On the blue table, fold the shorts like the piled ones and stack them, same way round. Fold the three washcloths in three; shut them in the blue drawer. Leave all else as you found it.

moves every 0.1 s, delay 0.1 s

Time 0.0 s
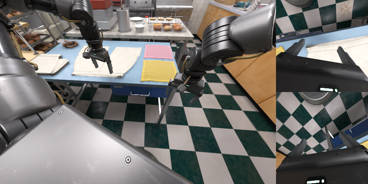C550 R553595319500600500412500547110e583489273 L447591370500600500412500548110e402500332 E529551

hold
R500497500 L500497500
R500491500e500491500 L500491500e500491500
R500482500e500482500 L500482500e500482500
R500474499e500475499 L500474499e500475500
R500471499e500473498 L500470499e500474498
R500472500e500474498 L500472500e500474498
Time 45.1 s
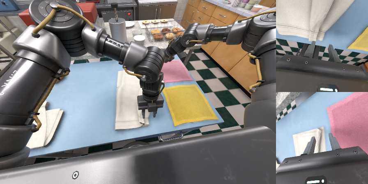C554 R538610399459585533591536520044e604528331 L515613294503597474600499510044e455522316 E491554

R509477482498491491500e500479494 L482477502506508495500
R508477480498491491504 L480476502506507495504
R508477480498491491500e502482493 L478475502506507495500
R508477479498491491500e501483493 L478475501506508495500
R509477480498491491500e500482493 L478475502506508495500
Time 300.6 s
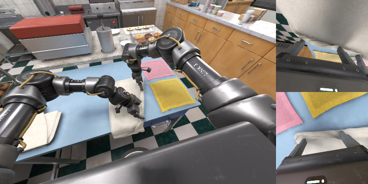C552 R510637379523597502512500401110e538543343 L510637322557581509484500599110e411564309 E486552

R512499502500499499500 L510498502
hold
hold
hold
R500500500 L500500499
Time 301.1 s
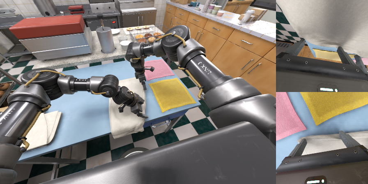C552 R514637379524597503513500401110e540542344 L513636323558581510484500599110e413564310 E486552

R501500500
hold
L500500500
hold
hold
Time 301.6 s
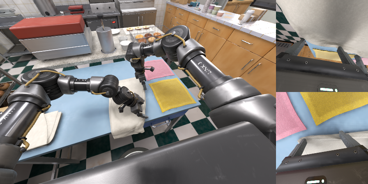C552 R514637379524597503513500401110e540542344 L513636323558581510484500599110e413564310 E486552

hold
hold
hold
hold
hold
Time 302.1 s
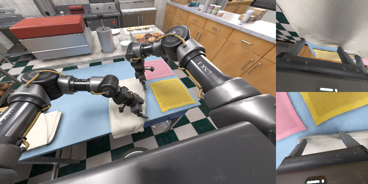C552 R514637379524597503513500401110e540542344 L514636323558581510484500599110e413564310 E486552

hold
hold
hold
hold
hold
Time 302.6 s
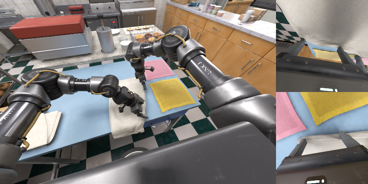C552 R514637379524597503513500401110e540542344 L514636323558581510484500599110e413564310 E486552

hold
hold
hold
hold
hold
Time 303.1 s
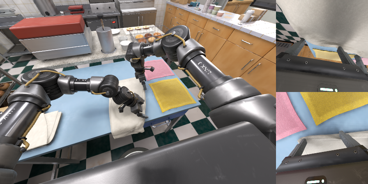C552 R514637379524597503513500401110e540542344 L514636323558581510484500599110e413564310 E486552

hold
hold
hold
R499494500501499502500 L496493500500506503500
R498488499502499503496 L493486501500512506495
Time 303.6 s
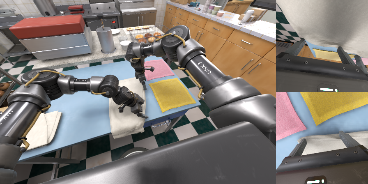C552 R514637379524597503513500401110e541542344 L513636323558581510484500599110e414563310 E486552

R498483499502499504500 L491480501501516508500
R498483499502499504494 L492480500501516508500
R498483499502499504500 L491480500501516509500
R497483499502499504500 L491481501501516509500
R498485499502499504500 L491482501501516509500
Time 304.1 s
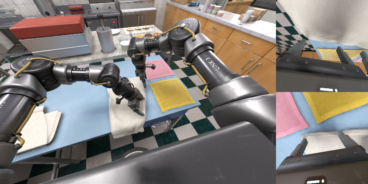C552 R513628379517598507515505401104e548535345 L509626323546589496513498599105e419548312 E486552

R498486499502499504496 L491483501501517508495
R498488499502499503500 L490486501501517508500
R497490499502498503500e508489499 L489489502501516508500
R496492499502498504500 L487491502503516508500
R496494499503498504500 L486492502504516506500
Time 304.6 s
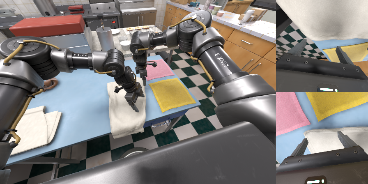C552 R511623379511599511517509402100e553530344 L504620324533594488537499593100e426536312 E486552

R496495498503498504500 L484493502506516506500
R496495498504497503500 L483494503506515505500e503479496
R496495499504497503500 L481494503506516505500
R495495498504498503500 L480494503506516505500
R495495498503498504500 L478494503506516505500
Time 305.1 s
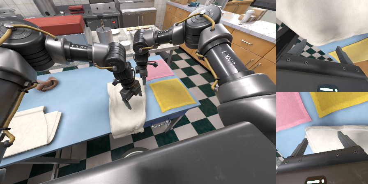C552 R510621378505598517520516403100e558529345 L496617325521597489561496579100e427526311 E486552

R494495498503498504500 L477495504506516505500
R495496499504497504500 L476495505506515506500
R494496498504497503497 L476495505506515506497
R495497498504498503500 L476495505506516505497
R494496498503498504500 L476496505506516505500
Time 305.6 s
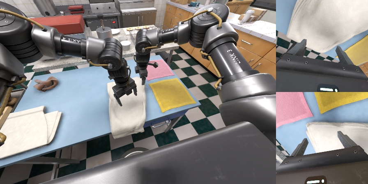C552 R507619377498597523523523405097e562527344 L485615327510599495580495560097e425519308 E486552

R494497498503498504500 L476496506506516505500
R493497498503497504500 L476496506506516506500
R494498497504497503500 L477496506506516505500
R494497497504498503500 L477496507506516505500e496486493
R494497497504498503500 L479497507506515505500
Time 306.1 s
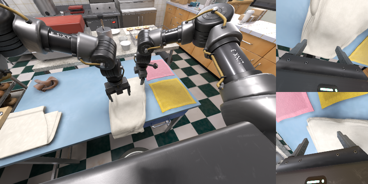C552 R504617376491595528525530408097e564527344 L473613330501600504593497536097e422513305 E486552

R493498498503498504500 L480497508507515505500
R494498498503497504500 L482498507506516505500
R494499498503497504500 L483498508506516506500
R494499498504498503500 L486498508506516506500
R494499498504498504497 L487499509506516505500
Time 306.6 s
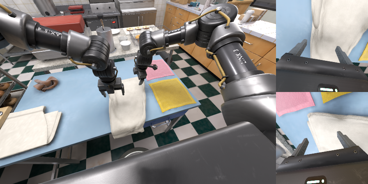C552 R501616375485593533527536411097e567528344 L464611334495599514599504510097e420509303 E486552

R494499498504498504500 L489499509506516505500
R494499498504497504500 L492499509506515505500
R494500497504498503500 L494500509506514507500
R495500497505498504500 L496500510506514509497
R495500498505498504500 L496501509506514510500
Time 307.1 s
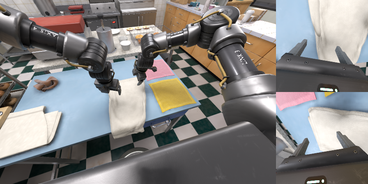C552 R498616374478589539527544414094e570529345 L460611338490596526598514485097e422507302 E486552

R495500498505498504500 L496501509505513510500
R495501498505499504500e502501500 L496502509505513510500
R495502497506499504500 L496503510506513510500e518498501
R494501497506498504500 L496504509506513510500e517500502
R495501497505498504500 L497503509506513510500e511506504
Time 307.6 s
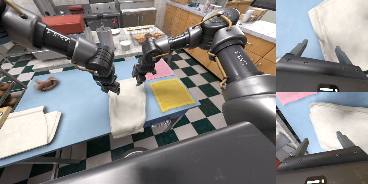C552 R496616373471584546526554420094e571531345 L458612343482591538589532466094e430506303 E486552

R495502497505498504500 L497504509505513510500e505513507
R495503497505499503500 L497505509505513510500
R494502497506498503500 L496505509505513510500
R494502497506498504500 L496505509506514510500e506511505
R495502497506498504500 L497504509506513510500e500516507
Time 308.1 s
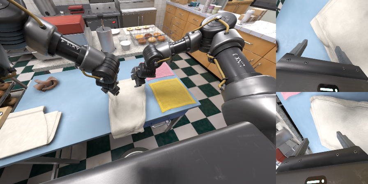C552 R493617372465577553525562426094e572534345 L456614347477583550572549452094e433511306 E486552

R496502497505499504500 L497505508505512509500
R497501498 L498503506504508506500
L498502502502504503500
hold
hold
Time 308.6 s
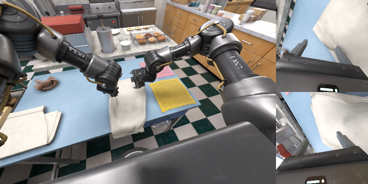C552 R492618371461573556523567430094e573537346 L455616350476577558559560446094e433515307 E486552

hold
R497501499502499502497 L499502504502505504497
R496502498504498503500 L498504507504510507500e501510504
R495503496506498504500 L497505509505513510500e501513505
R495502497506498504500 L497505509505513510500e499514505
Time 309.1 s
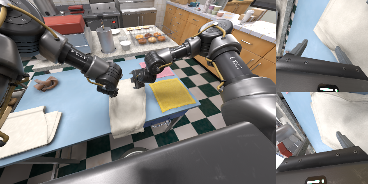C552 R491619370458570558523570432091e574539346 L455617352476574563550565443094e434518309 E486552

R494502496506498504500 L496505509506513510500e498515505
R495501497505498504500 L496505509506513510500e492517505
R495502496505498504500 L496505509506513510500e492517505
R495502497505499503500 L497504508505513509500e495512503
R497501498504499502500 L498502506503509506500e498505501
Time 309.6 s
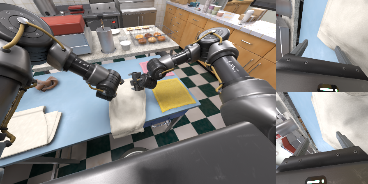C552 R488620369452561563520577439091e577546346 L453619356479564574525577441091e432525311 E486552

Le500502500
L500500500
hold
hold
B498500500
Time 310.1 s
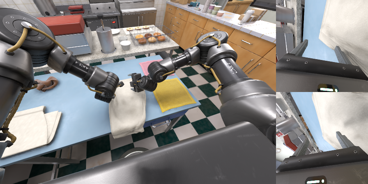C552 R487620368451559564519579442091e577547346 L453620357481562576519578441091e431525311 E486552

B491500500
B481500500
R500498498 B470500500
B461500500
B452500500
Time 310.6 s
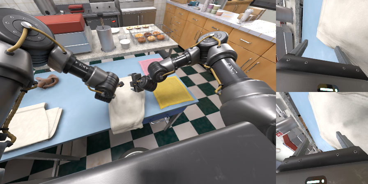C552 R487620368451559564519579441091e577547346 L453620357481562576519578441091e431525310 E486552

B444500500
B439500500
B433500500
B431500500
B429500500
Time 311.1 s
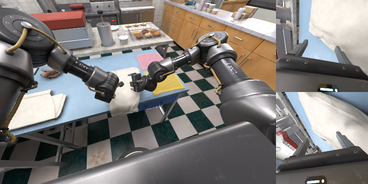C552 R487620368451559564519579442091e577547346 L453620357481562576519578441091e431525311 E486552

B428500500
B430500500
B434500500
B439500500
B445500500
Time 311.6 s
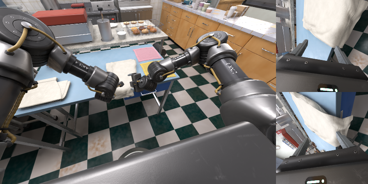C551 R487619369451559564519579442091e577547347 L452620357481562576519579441091e431525311 E486552

B452500500
B460500500
B469500500
B479500500
B490500500
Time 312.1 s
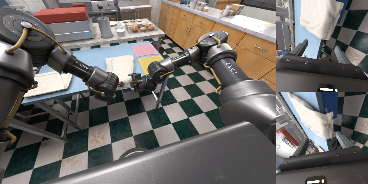C551 R487619369451559564519579442091e577547347 L452619357481562576519579441091e431526312 E486552

L499501502500500500500
hold
hold
hold
hold
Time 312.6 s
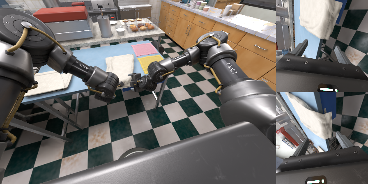C552 R487620368451559564519579442091e577547346 L452620357481562576519579441091e431525311 E486552

hold
hold
R497512507504500502504 L497511507505500501505e502519505
R495523512509500503509 L494521513509500503509e499538508
R496531517512500504500 L492529516512500504500e503550509
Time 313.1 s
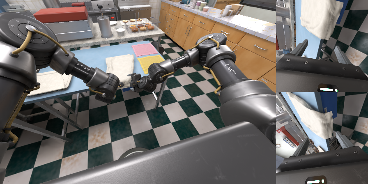C551 R486624371450555566518582445099e578553347 L451623360480557580518582446094e431532313 E486552

R496530519513500504506e503549495 L491528518513500504511e501551506
R496528519513501504500e499554492 L492526517513501504500e495553504
R497527518513501504500e496557490 L491525517512500504500e487551500
R495524520511500504500e494551488 L491523518510500503500e487540498
R494523522509500503505e493542489 L490520520508500503505e493523498
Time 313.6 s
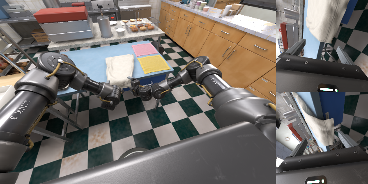C552 R484637379447538576512592462105e577577343 L447636368477539589512592463105e428555314 E486552

R494522523507500502500e493538488 L490518522507500502500e499514499
R494520521507500502500e491531489 L492515521506500502500e503510499
R496513514e493520493 L495510513504501501500e503505499
L498504505
hold
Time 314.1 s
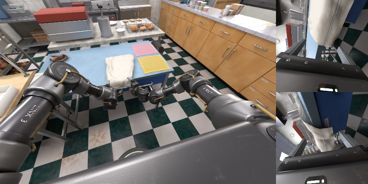C552 R482645387446530579510595470110e574588338 L444642376476531592509595470110e429560313 E486552

hold
hold
R498502504 L499503505
R496504509 L498505509e503500500
R494506512 L497506512e500502499
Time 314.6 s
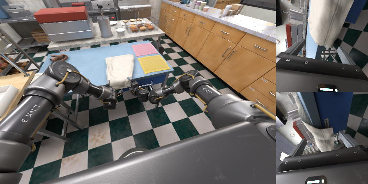C552 R481645389446530579510595471110e573589339 L444643377477531592509595470110e430560314 E486552

R494506511 L497507512e496504499
R494505510 L497507512e493505499
R495504511 L497505512e493505498
R495504511 L497504512e494505498
R494504510 L497504512e494504499
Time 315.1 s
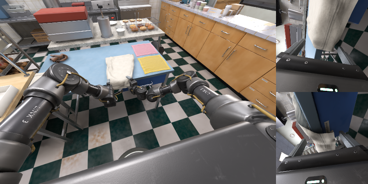C552 R478648395446530579509595471110e570590338 L442646383476531592509595471110e427562313 E486552

R494504510500501500500 L497504513e494507498
R493503511 L496503514e495507498
R493502510 L497503513e496507498
R494501509 L497502511e498504499
R496501506 L498502508e497504499
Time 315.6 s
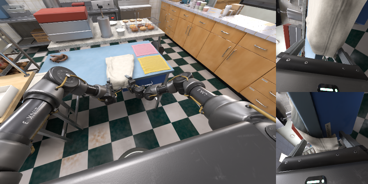C552 R475650400447530579509595470110e565592338 L441648390476531592509595470110e425565312 E486552

R497501504 L499501506e497504499
R499498502 L499498503e494501499
R500495500 L500496501e493500499
R500491499 L500494500e492498499
R500490499500500500497 L500493499500500500497e492498499
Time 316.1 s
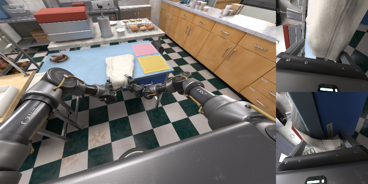C552 R474648400447530579509595470110e565591338 L440647391477531592509595470110e422566312 E486552

R501491497 L500493497e492497499
R502494495500500500497 L502494495501500500497e492498499
R503495492 L503494493
R503495491500500500494 L503495491500500500494
R503494490 L503494491
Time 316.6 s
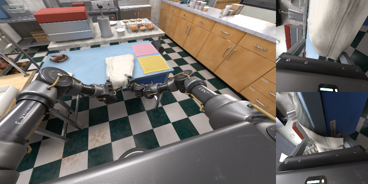C552 R475645397447530579509595470098e567589339 L441644388477531592509595470098e419564311 E486552

R503494490500500500494 L502495491500500500494
R503494491 L502495492
R502494492500500500492 L502495492500500500492
R502494493 L502495493
R502495492501500500492 L502495493500500500492
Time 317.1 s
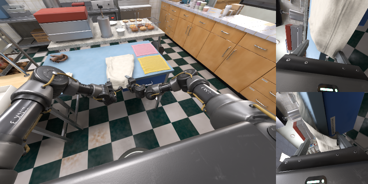C552 R476642394447530579509595470084e570587339 L442642385477531592509595470084e416563311 E486552

R502495493 L502495494
R502494494500500501491 L502494494500500500492
R501493495 L501495495
R501494495500500500492 L501494496500500500492
R501494496 L501494496
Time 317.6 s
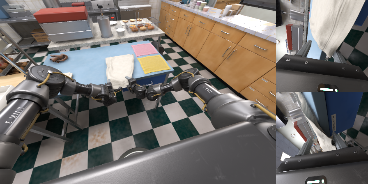C552 R477639390447530579509595471059e572586340 L443639382477531592509595470060e414562310 E486552

R501494497500500500493 L501494497500500500493
R501494498 L501495498
R500494498500499500493e502494502 L501495499500500500493
R500494499e500493503 L500495498
R500494499500500500500 L500496498
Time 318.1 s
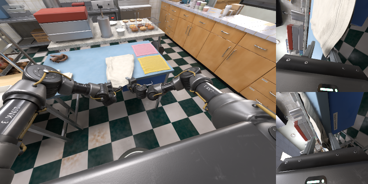C552 R478637390446529579509595471045e573584341 L443637381477531592509595470046e412561310 E486552

L500497499
hold
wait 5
R499500500
hold
hold
